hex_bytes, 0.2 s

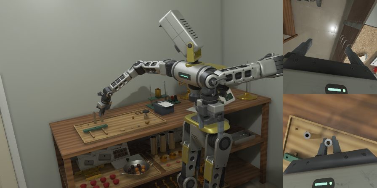R -363 703 1960, -38 88 27, 58 0 82, 17. L 237 475 1030, 0 100 0, 42 0 -91, 110. Base. Camera 774, -2 28 96, 100 9 0

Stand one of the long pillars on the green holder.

8078017F4800800800ED2800800800800800800000800800800
